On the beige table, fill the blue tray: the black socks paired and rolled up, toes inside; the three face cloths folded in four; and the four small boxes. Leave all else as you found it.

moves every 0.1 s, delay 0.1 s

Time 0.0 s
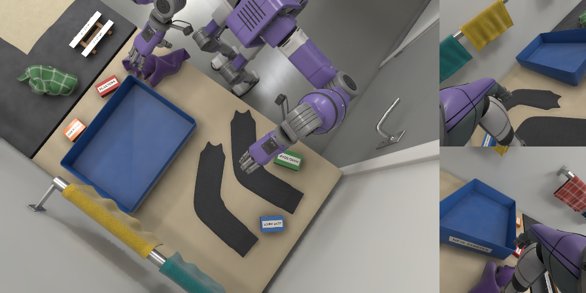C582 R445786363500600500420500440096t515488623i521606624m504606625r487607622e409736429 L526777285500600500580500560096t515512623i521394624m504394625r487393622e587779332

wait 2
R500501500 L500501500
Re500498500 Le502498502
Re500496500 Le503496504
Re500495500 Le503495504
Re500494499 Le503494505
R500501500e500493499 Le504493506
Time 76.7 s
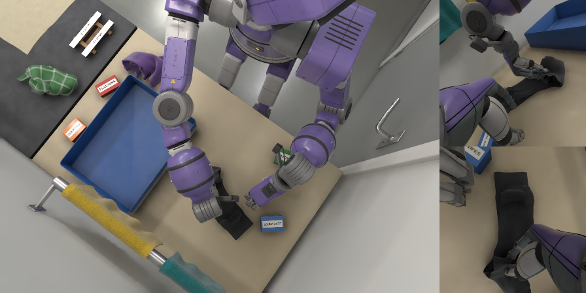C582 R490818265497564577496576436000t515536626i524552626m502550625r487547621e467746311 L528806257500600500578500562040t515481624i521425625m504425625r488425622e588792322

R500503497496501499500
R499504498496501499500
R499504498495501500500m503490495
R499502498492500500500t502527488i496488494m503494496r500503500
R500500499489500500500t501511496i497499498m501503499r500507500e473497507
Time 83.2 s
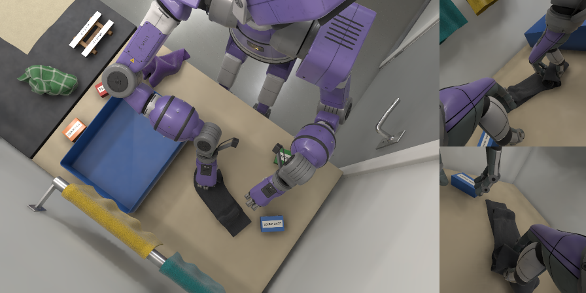C582 R490821272500600506490506401011t516533624i521558625m504559625r487557622e430753334 L528806257500600500578500562040t515481624i521425625m504425625r488425622e588792323

R500500503t502522491i499485494
R500499502502500500500t501518494i499488496m501494498
R501500502502500500500t500510497i499492498m501496499r500497499
R501500502502500500500t500509497i499492498
R500500502502500500500t500507498i499493498m500496499r500497499
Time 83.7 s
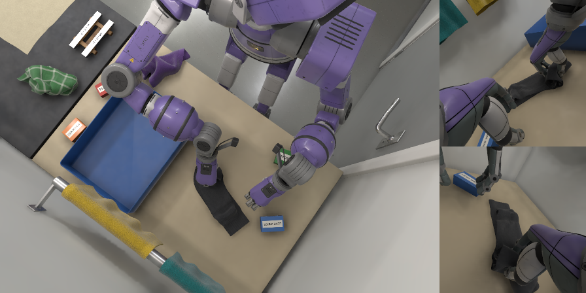C582 R490821273501600510490510401008t516533624i521556625m504556625r488552622e430753334 L528806257500600500578500562040t515481624i521425625m504425625r488425622e588792323

R500500502502500500500t499503499i500496499m500498499r500497500
R500500503502500500500t499501500i500498500m500499500
R500500503502500500500
R500500502502500500500
R500500502
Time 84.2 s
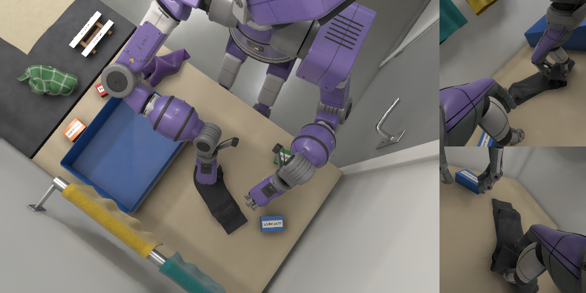C582 R490821275501599513490513401011t516529625i521556626m504555626r487549622e430752333 L528806257500600500578500562040t515481624i521425625m504425625r488425622e588792323

R500499502502500499500
R500500502
hold
hold
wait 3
R501499499503498500500t500506499i500496499m500498500
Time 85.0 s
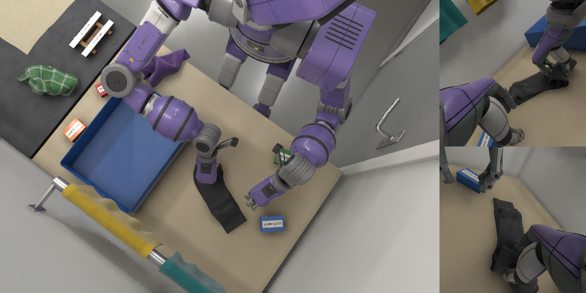C582 R490821275502599516490516402011t516529625i521556626m504555626r487549622e430752333 L528806257500600500578500562040t515481624i521425625m504425625r488425622e588792323

R501498498507496500500t500510498i500494498m500497499
R500497496511495500500t500512497i500493498m500496499
R500497496514494500500t500511498r500498499
R501497496515493501500t500509498i499495499
R501497496514492501500t499508498
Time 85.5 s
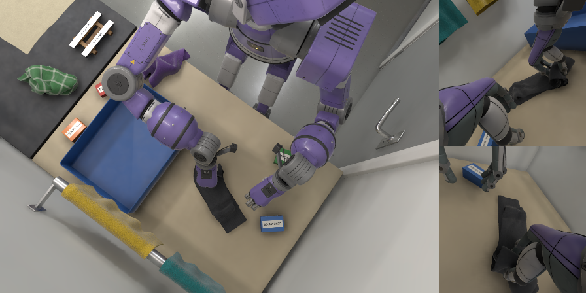C582 R490820275500595530497530405008t516530625i522554626m504553626r487549622e432749329 L528806257500600500578500562040t515481624i521425625m504425625r488425622e588792323

R501498496514492500500
R501498496514492501500t499507498e517492484
R502499495513491502500t499507499i500496499e521492482
R503500494512490503500t499506499
R503501493511489504500
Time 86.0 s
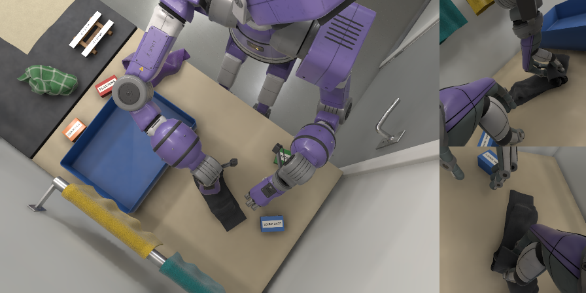C582 R490818274493585552509552415009t516530625i521554626m504553626r487548622e441745320 L528806257500600500578500562040t515481624i521425625m504425625r488425622e588792322

R503501493510489505500
R503502492510489505500
R503502492510489505500
R503502493510489505500m500498500e539507491
R503502494510489505500e543509493
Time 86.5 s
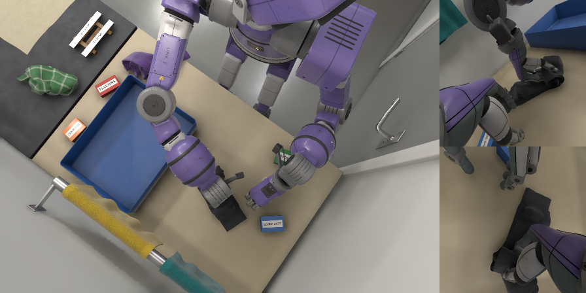C582 R491818270475572565520569431009t516529626i521554626m504553625r487548622e458744312 L528806257500600500578500562040t515481624i521425625m504425625r488425622e588792322

R502502495508491504500e537506495
R501501497505493503500e527503497
hold
R500500499
R500501500
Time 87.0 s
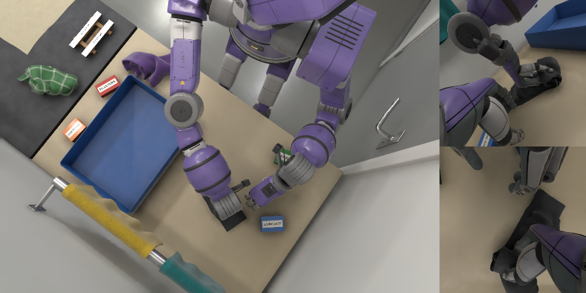C582 R492818268460560569525580445009t516529626i521554626m504552626r487548622e474747310 L528805257500600500578500562040t515481624i521425625m504425625r488425622e588792322

hold
hold
R500499499496500498500
R500499499492499496500t499505499i500500499m500502500r500504500
R499498500490499494500t499502499i500508501m500508500r500511501
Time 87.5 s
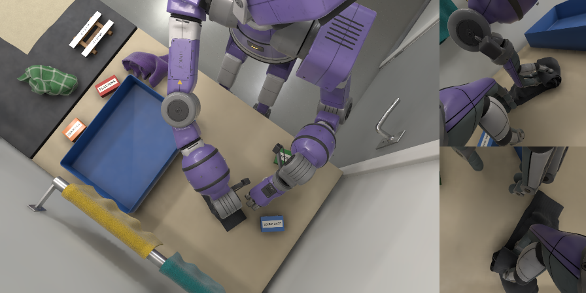C582 R492819268461564566526577442009t516529626i521554626m504552626r487548622e471747311 L528806257500600500578500562040t515481624i521425625m504425625r488425622e588792323

R499498500490499494500t499499498i500512500m500511499r500514501
R499498500491500494500t499499499i500510499m500511499r501510500
R500499500491500494500t499498499i500507498r501508499
R500499501490499494500i500502499m500503500r500505499
R500499500490499494500m500501500r500504500
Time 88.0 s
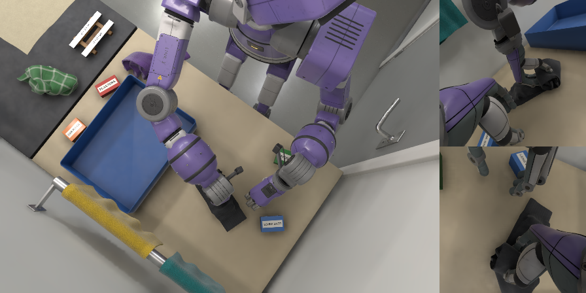C582 R492818267468579553535562429023t515528624i521566625m504566625r488563622e455748315 L528806257500600500578500562040t515481624i521425625m504425625r488425622e588792323

R500499499490499494500t500494500i500505500m500506500r500508500
R500499499490499494500t500488500i500511500m500511500r500511500
R500499499491499494500r500510500
R501499499491499494500r500506500e483501510
R501500498490499494500
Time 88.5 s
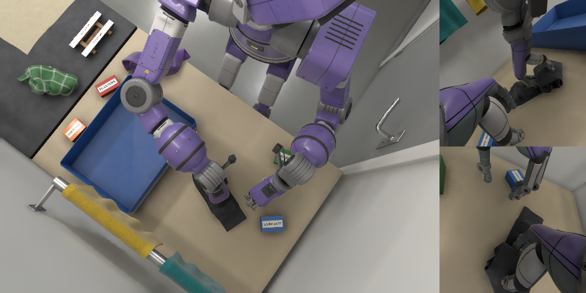C582 R493818266476590536542543420044t515518624i521576625m504576625r488576622e444750321 L528806257500600500578500562040t515481624i521425625m504425625r488425622e588792323

R501500498490499494500
R501500498491499493500
R502500498491499493500
R502500498491499494500
R501500498491499494500t500501500i500499500
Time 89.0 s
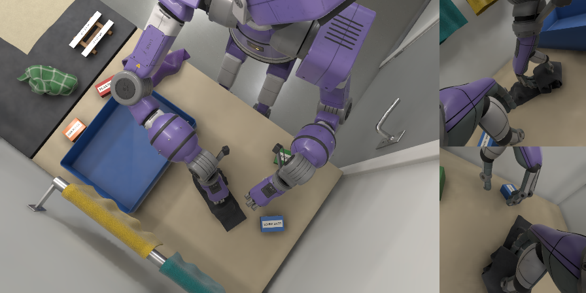C582 R494818264487597519548523415046t515516624i521577625m504577625r488577622e437753327 L528806257500600500578500562040t515481624i521425625m504425625r488425622e588792322

R502500496493499495500
R503500495496499497500
R504499493497499497500
R505499492496499497500
R506499492495498496500
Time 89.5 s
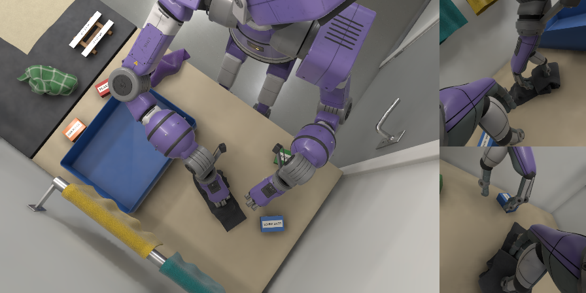C582 R496818261494599509551510414045t515517624i521577625m504577625r488577622e435755331 L528806257500600500578500562040t515481624i521425625m504425625r488425622e588792322

R506499492495498496500
R504499493496499497500
R503500495
R502500498499500499500
hold
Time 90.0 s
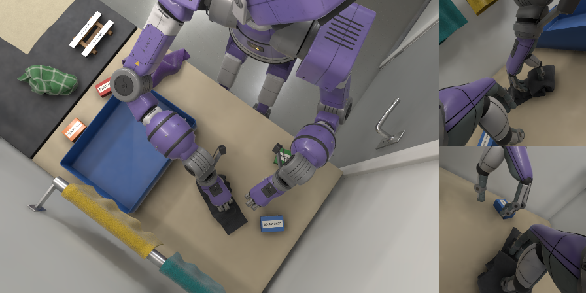C582 R498818257499600502553502415045t515517624i521577625m504577625r488577622e435757331 L528806257500600500578500562040t515481624i521425625m504425625r488425622e588792322

hold
hold
hold
R500500498499500500500i500501500
R501500495498501499500
R503500493497501498500
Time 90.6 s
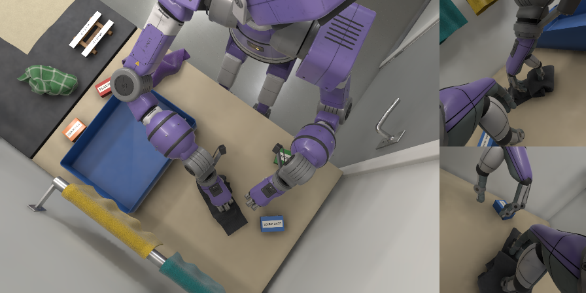C582 R498818257500600501552501415045t515517624i521577625m504577625r488577622e435757331 L528806257500600500578500562040t515481624i521425625m504425625r488425622e588792322

R503499491497501498500
R503499490496502498500
R503499491496502498500
R503500491496502498500
R503500491496502498500
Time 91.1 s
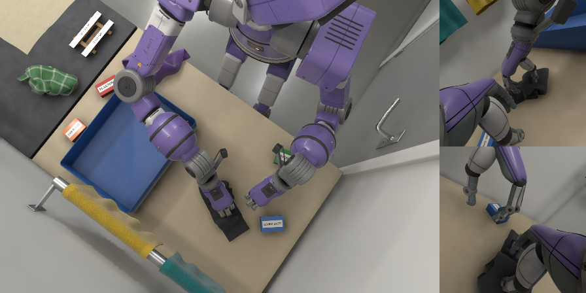C582 R500817252503600494550493414045t515517624i521577625m504577625r488577622e437759331 L528806257500600500578500562040t515481624i521425625m504425625r488425622e588792322

R503500491496502498500
R503499491496502497500
R502499493497501498500
R501499495498501499500t500497500i500503500m500503500r500503500
R501496498t500491500i500508500m500509500r500509500
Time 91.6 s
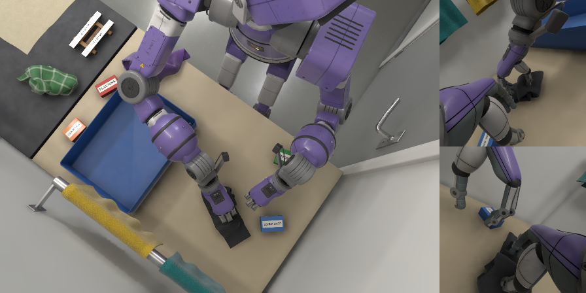C582 R502817247507599488547486413046t515517624i521577625m504577625r488577622e439761331 L528806257500600500578500562040t515481624i521425625m504425625r488425622e588792322

R500493500t500488500i500511500m500512500r500512500
R500488500e495492498
R500485500
R499485501500501500500
R498485502501502500500t500499500i500501500r500501500
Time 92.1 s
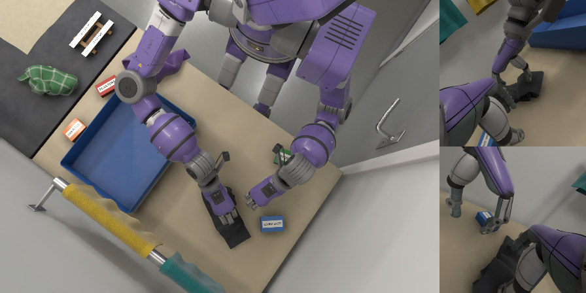C582 R502811247507599487546486412069t515505624i521589625m504589625r488589622e438758330 L528806257500600500578500562040t515481624i521425625m504425625r488425622e588792322

R496488505503504501500t500494500i500507500m500506500r500506500
R493491508504505502500t500492500i500508500m500508500r500508500
R491495509505507502500
R490497510505508502500
R491498511505508502500
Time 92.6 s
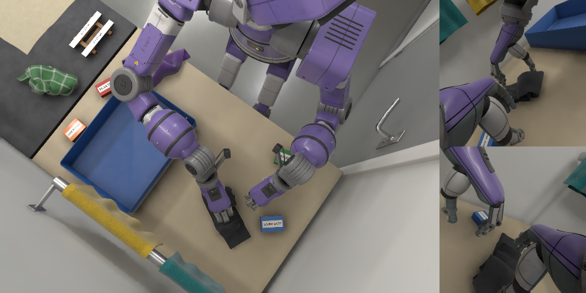C582 R498806251503600493538492408085t515497624i521596625m503597625r488597622e436756331 L528806257500600500578500562040t515481624i521425625m504425625r488425622e588792322

R491498511505507502500
R493499509505506502500
R495499505503504501500
R498500502
R499500501
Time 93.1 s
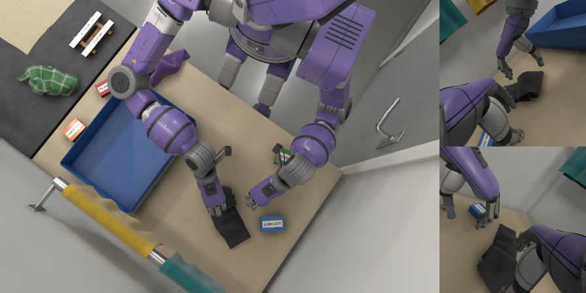C582 R495806255500600500528500404085t515496624i521597625m503597625r488597622e434756332 L528806257500600500578500562040t515481624i521425625m504425625r488425622e588792322

hold
hold
R500501501499502500500t500505500i500497500m501497500r500498500
R500503502497504500500t500510500i500492500m501492500r500492500
R500504503496504499500t500514500i500488500m500488500r500488500
R500503503496504499500t500513500i500488500m500488500r500488500
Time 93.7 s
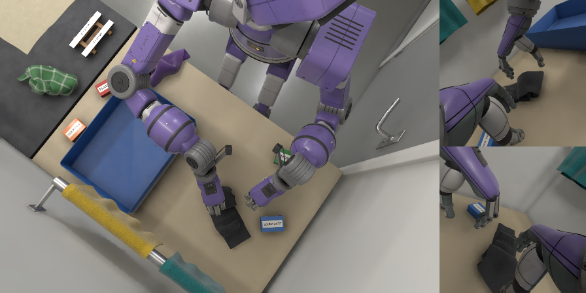C582 R494806256500600498525498403078t515501624i521593625m504594625r488595622e434757333 L528806257500600500578500562040t515481624i521425625m504425625r488425622e588792322

R501503502495504500500t500513500i500488500m500488500r500488500
R500504502496504500500t500512500i500488500m500488500r500488500
R500504503496504499500t500502500i500498500m500499500r500494500
R500503503496504499500t501511498i499493499m500497499r500494500
R500504503496504499500t500501500i500497500m500496500e500505506
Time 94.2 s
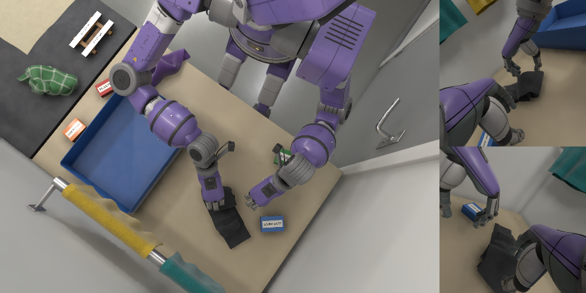C582 R495808257501600491518491402043t515518624i521576626m504577625r488577622e433762337 L528806257500600500578500562040t515481624i521425625m504425625r488425622e588792322

R500504503496504500500t500502500i500496500m500495500
R500504502496504500500m500500501
R500504502496504499500t501511498i500493499m500498499
R500503503496504499500t500500501i499500500m500499500
R501503503496504500500t500504500i500497500m500497500
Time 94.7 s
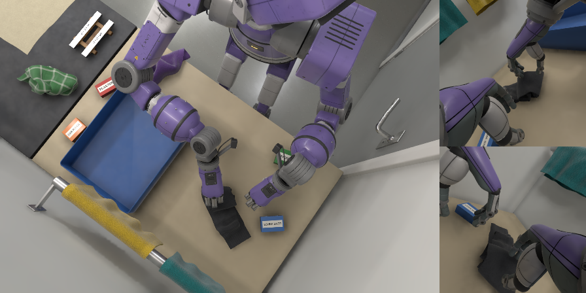C582 R494810258501598483510483402035t515523624i521571625m504574625r488573622e434765340 L528806257500600500578500562040t515481624i521425625m504425625r488425622e588791323

R500504502496504500500t499494501i500504500m500500501
R500505502496504499500
R500509502
R500513501
R500516500
